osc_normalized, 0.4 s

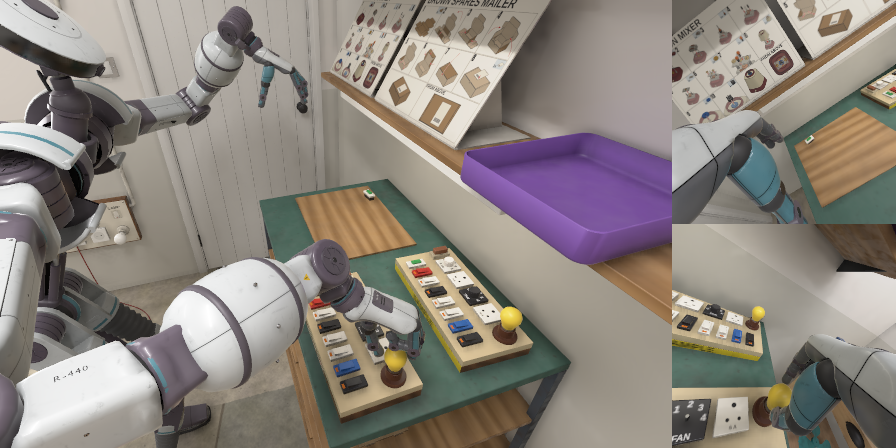R 661 -498 126, 10 -6 -99, 86 -49 12, 27, tips 22 26 153, 23 90 155, 8 56 87. L 610 330 412, 0 0 -100, -100 0 0, 119, tips 22 14 152, 30 -130 154, 6 -130 154. Base. Camera 431 -898 727, 23 80 -55, 96 -29 -2

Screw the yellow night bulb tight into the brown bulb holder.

[0.000, 0.000, -0.007, 0.000, 0.000, 0.000, 0.82, -0.149, 0.086, -0.005, 0.140, -0.076, -0.005, 0.000, 0.000, 0.000, 0.000, 0.000, 0.000, 0.000, 0.000, 0.000, -1.00, 0.000, 0.000, 0.000, 0.000, 0.000, 0.000, 0.000, 0.000, 0.000, 0.000, 0.000, 0.000]
